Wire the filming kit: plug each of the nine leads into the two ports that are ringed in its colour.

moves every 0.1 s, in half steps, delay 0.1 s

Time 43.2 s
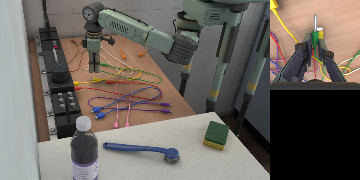C534 R467659520500600501492500600012e549615490

R504502398498466499500e532496494
R504504398498468499500e523500495
R501512407500478500500e515510495
R496518420499490502500e504514495
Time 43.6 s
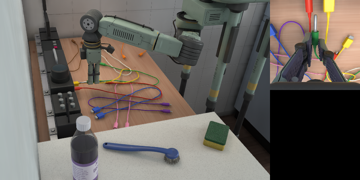C534 R468659500501600501470500596012e555615488

R492522444497496501500
R492522474
R494514492
R496504499
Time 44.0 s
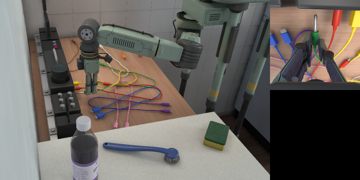C534 R466664488500600500465500594012e555618487

hold
hold
hold
R496500501
R491500501
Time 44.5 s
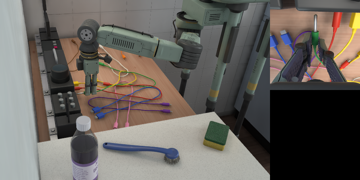C534 R466664488500600500465500594012e555619487

R489500500
R490500499
R491500497
R491500497
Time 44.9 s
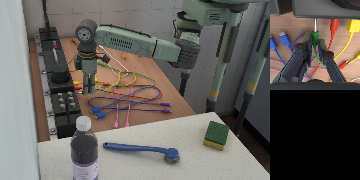C534 R464664488500600500466500594012e553619488

R491500497
R491500497
R489500496
R491500497
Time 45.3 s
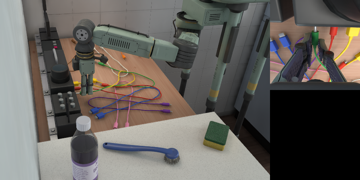C534 R462664487500600500465500594012e551619488

R491500497
R487500495
R487500495
R487500495499502502500
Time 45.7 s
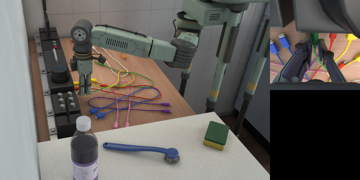C534 R460664487500600500466500594012e549619489

R487500495499502504500
R485500495498500506500
R481500493497500508500
R481500493e495494502
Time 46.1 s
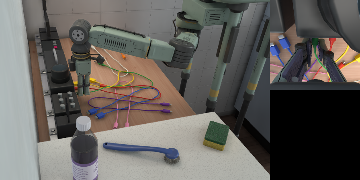C534 R459664486500600500466500594012e548619489

R481500493
R479500493
R477500492
R479500493
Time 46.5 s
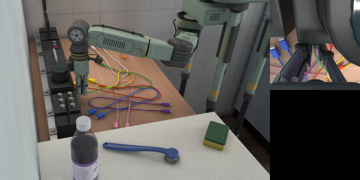C534 R457664485500600500466500594012e546619490

R475500491
R472500490
R468500489
R498504499500500500500
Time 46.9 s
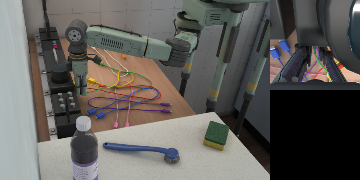C534 R457664485501600501466500594013e544619490

hold
hold
hold
hold
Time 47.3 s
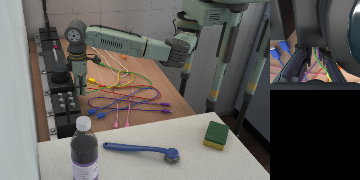C534 R457664485502600501466500594012e544619490

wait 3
R500502500
hold
hold
R500502500499500502510
R503500499499500502508
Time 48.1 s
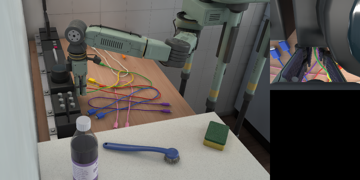C534 R457664485501600501466500594012e544619490

R510490497
R522476491499500502531
R547472474499498502500
R570480459500492500500e566488487
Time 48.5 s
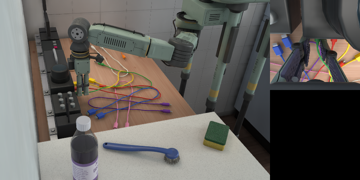C534 R459662484500600500466500594022e547618489

R580492447501468498500e576490489
R581500444500444500500e575492490
R582504442500430500500e572494494
R579502443501426498500e566494498
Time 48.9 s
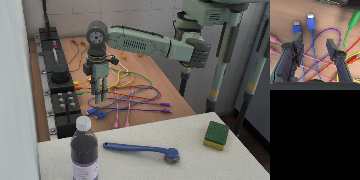C534 R476660473500600500441500581047e562617487

R581504444501424498500e568496500
R579504443500426500500e567498502
R577504444500430500500e560498504
R574504447500436500500e553496506
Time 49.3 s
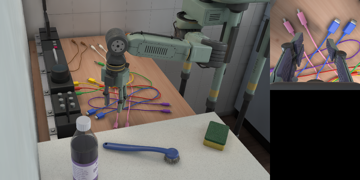C534 R491660462500600500410500545047e577616487

R554504462500460500500e538494507
R537502473501480498500
R517500487
hold
